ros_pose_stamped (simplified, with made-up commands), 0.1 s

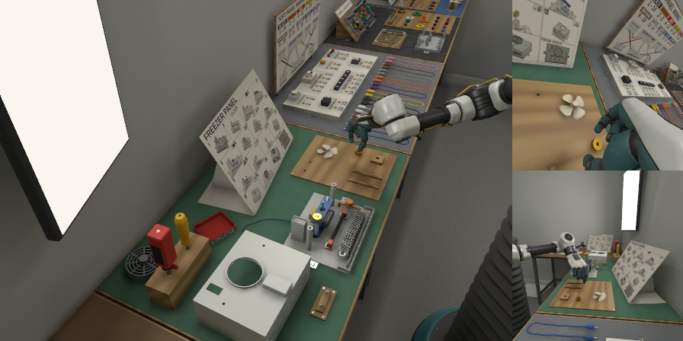R 348 -557 84, 1 -3 -100, 5 -100 3, 21, tips 15 21 124, 15 72 125, 6 43 74, -10 40 66, -21 39 60. Base. Camera 994 415 927, -22 -73 -64, -95 32 -3
pose: {position: {x: 0.3480, y: -0.5572, z: 0.0840}, orientation: {x: 1.000, y: 0.024, z: 0.002, w: 0.015}}
gripper: {position: 0.0211}
thumb: {thumb_x: 0.0148, thumb_y: 0.0214, thumb_z: 0.1240}
index: {index_x: 0.0154, index_y: 0.0717, index_z: 0.1255}
middle: {middle_x: 0.0064, middle_y: 0.0434, middle_z: 0.0743}
ring: {ring_x: -0.0098, ring_y: 0.0400, ring_z: 0.0658}
little: {little_x: -0.0214, little_y: 0.0391, little_z: 0.0597}
base: {forward: 0.0000, left: 0.0000, turn_left: 0.000}

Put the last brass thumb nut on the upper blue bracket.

pose: {position: {x: 0.3100, y: -0.5885, z: 0.0644}, orientation: {x: 1.000, y: 0.006, z: 0.001, w: 0.004}}
gripper: {position: 0.0214}
thumb: {thumb_x: 0.0149, thumb_y: 0.0214, thumb_z: 0.1239}
index: {index_x: 0.0145, index_y: 0.0723, index_z: 0.1254}
middle: {middle_x: 0.0064, middle_y: 0.0434, middle_z: 0.0744}
ring: {ring_x: -0.0098, ring_y: 0.0399, ring_z: 0.0654}
little: {little_x: -0.0213, little_y: 0.0388, little_z: 0.0591}
base: {forward: 0.0000, left: -0.0001, turn_left: 0.000}
